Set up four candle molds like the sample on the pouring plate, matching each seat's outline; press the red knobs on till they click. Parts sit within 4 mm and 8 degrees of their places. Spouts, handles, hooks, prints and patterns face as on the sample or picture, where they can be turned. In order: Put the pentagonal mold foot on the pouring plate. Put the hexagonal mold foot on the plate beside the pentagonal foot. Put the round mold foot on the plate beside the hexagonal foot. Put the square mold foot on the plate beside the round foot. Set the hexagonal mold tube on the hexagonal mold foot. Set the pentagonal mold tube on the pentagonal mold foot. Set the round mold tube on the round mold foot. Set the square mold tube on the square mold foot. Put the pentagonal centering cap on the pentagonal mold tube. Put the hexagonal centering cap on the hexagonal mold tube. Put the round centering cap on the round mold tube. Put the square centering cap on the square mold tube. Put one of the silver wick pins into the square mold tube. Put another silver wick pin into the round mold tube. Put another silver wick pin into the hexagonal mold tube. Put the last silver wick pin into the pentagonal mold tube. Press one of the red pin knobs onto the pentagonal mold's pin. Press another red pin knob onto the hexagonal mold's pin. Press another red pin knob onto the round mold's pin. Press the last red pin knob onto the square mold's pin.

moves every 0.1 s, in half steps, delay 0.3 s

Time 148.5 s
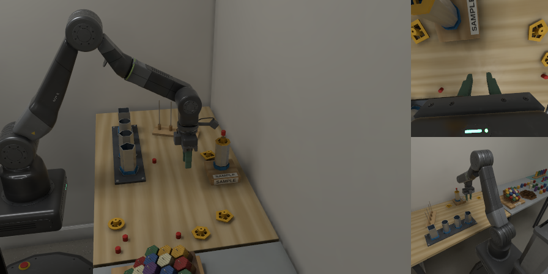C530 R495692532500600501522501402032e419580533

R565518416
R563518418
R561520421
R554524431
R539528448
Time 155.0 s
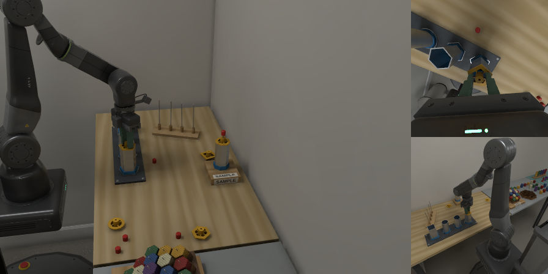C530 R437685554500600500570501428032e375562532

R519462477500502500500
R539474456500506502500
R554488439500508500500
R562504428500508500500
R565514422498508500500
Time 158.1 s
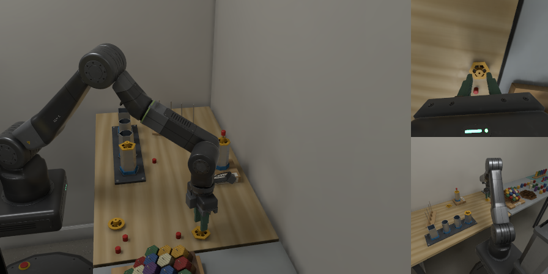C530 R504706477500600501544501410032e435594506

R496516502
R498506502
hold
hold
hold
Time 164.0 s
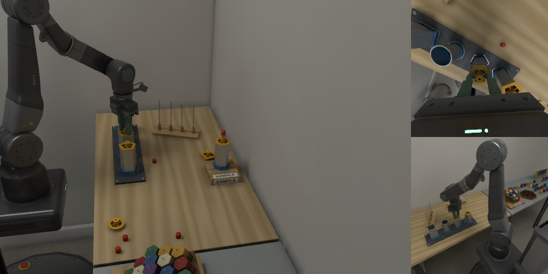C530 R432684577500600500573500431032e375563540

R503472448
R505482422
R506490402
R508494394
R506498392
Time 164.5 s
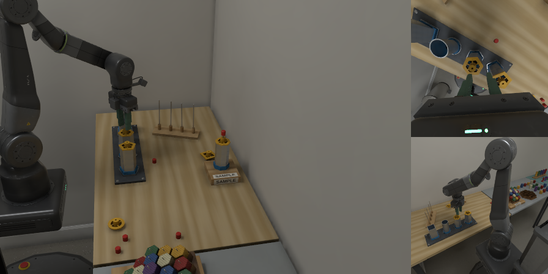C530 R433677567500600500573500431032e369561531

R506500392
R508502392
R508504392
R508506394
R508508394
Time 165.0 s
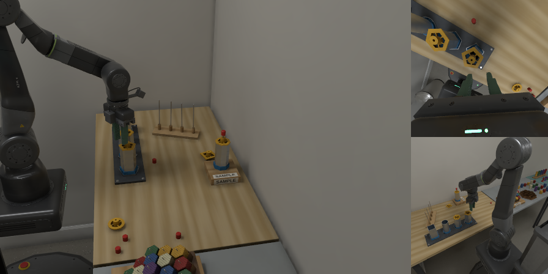C530 R435676538500600501573500431032e364560524

R508514394
R508518394
R508526396
R508534400
R507546408
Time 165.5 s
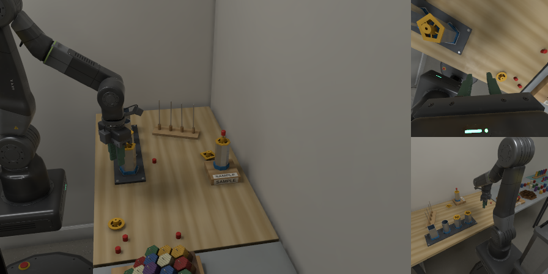C530 R437679510500600501573500431032e367560521

R507556418
R506568436
R505574454
R502570474
R501558488
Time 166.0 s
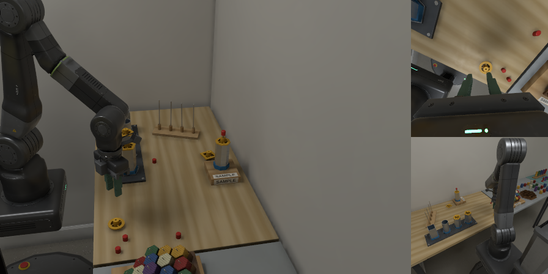C530 R439692488500600500573500431032e385564515

R500540498
R498522500
R498508502
hold
hold
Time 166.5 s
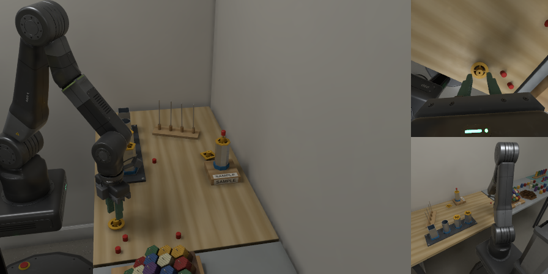C530 R439706484500600500573500431032e398568511

R498500500
R500508500
R502520500502500500500
R502528502
R500528502500500500479
R498522502
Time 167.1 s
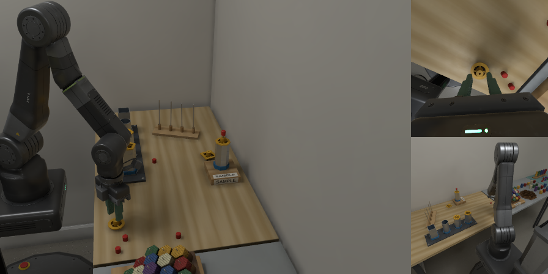C530 R439707484500600500573500431032e401570510

R498512500
R498504500
hold
hold
R498504500500500500490
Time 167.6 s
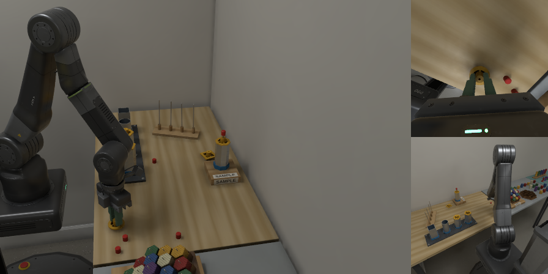C530 R439712484500600500573500431017e405572509

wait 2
R498500500
R498488502
R498468504
R497438510500502500500
R497418518
R496410532500504500500
R495414546500504500500
R492422562500506500500
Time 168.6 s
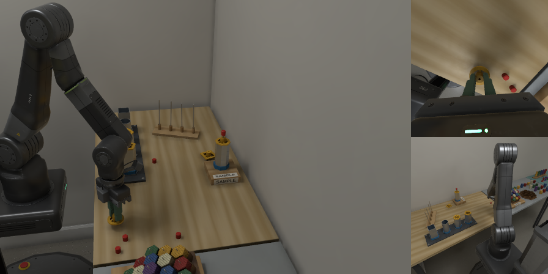C530 R439703485500600500572500431017e393566513

R492432574500508500500
R491444586502508500500
R490454594502508500500
R488464599502510500500
R488472605502510500500
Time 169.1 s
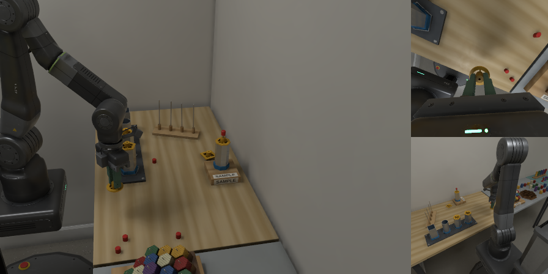C530 R438682500500600500568499427017e371561520

R490480608502510500500
R490486608502510500500
R490492608502512500500
R489494610502512500500
R489494610502510500500
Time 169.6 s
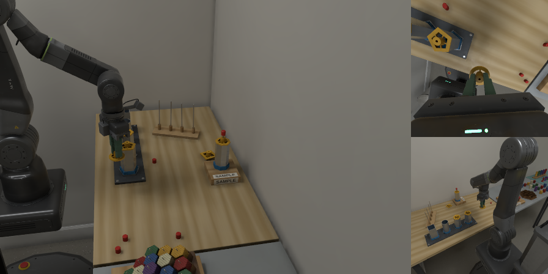C530 R435674527500600500561500421017e361560522

R489494610502510500500
R490496608502512500500
R490498608502512502500
R489498610502510500500
R489502610502510500500
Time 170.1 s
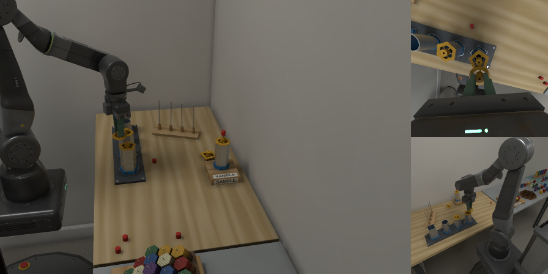C530 R432672556501600500553499415017e363560525

R487504609502510500500
R490508606502510500500
R490514596502510500500
R493520580502508502500
R495526554502506502500
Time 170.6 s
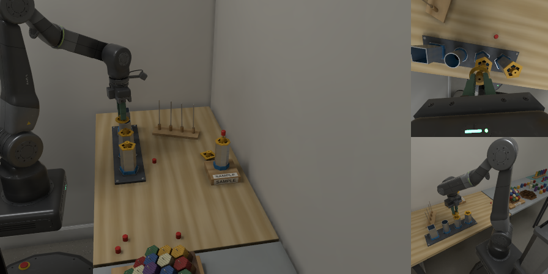C530 R428672585501600500545500410017e370562537

R496528530
R497522512
R500514502
hold
hold
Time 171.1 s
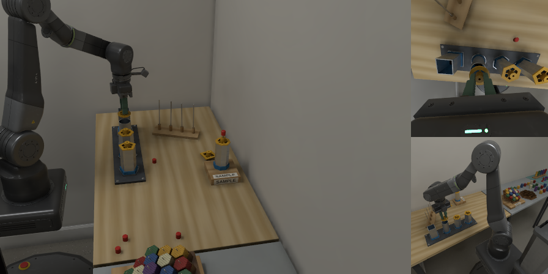C530 R427678601500600501540501408017e374565548

R500500498
R500506498
R498512498
R498518498498500498500
R498522498
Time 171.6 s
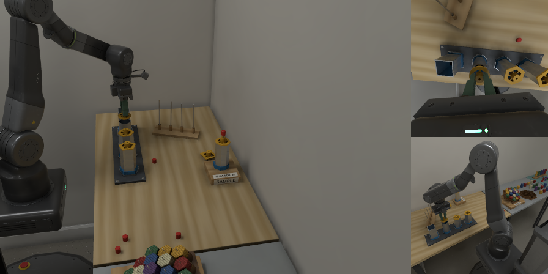C530 R427679601500600501540501408017e375565548

R500520498
R500514498502500500511
R500506498
hold
R500498498
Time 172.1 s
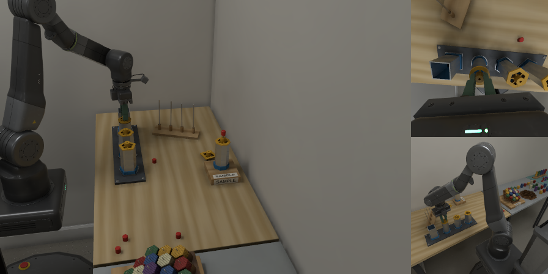C530 R427684601501600500540500408017e376566551

hold
hold
hold
hold
R500496498500500500504
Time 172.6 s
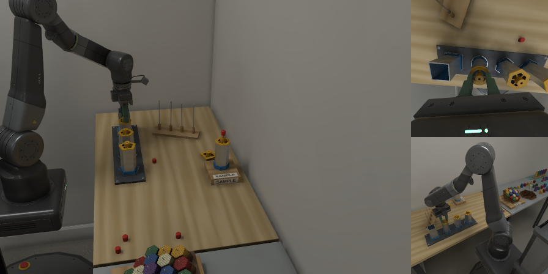C530 R427685601500600501540500408028e376566551

R500484498
R504472498
R520466495
R543470491
R569484486
R591498481
R603510480
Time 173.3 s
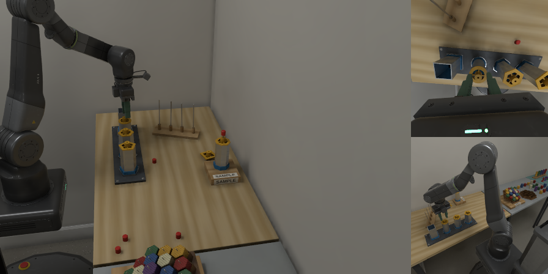C530 R431678600500600501540500408032e376565549

R605518478
R603522480
R603524480
R603526480
R601528480498500500500
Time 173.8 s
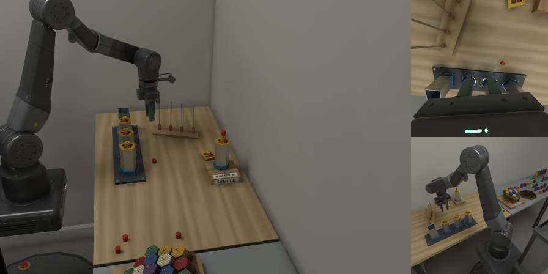C530 R458681595500600501540501408032e392572554

R599530480
R599532480
R599532480
R597536482
R591540481
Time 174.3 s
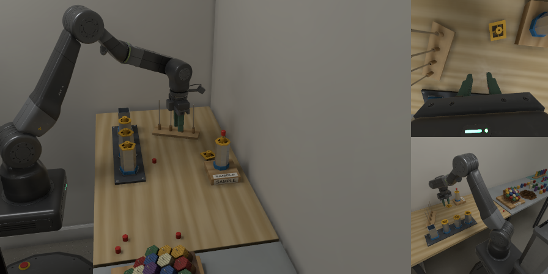C530 R486689590499600500540500408032e413584559

R581544483
R559544487
R535542492
R514530495
R504520498
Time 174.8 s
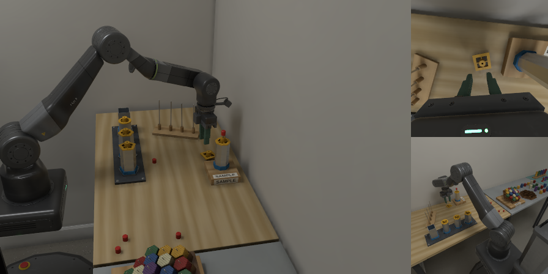C530 R509701586499600500540500408032e430600562

hold
hold
hold
hold
R498502500
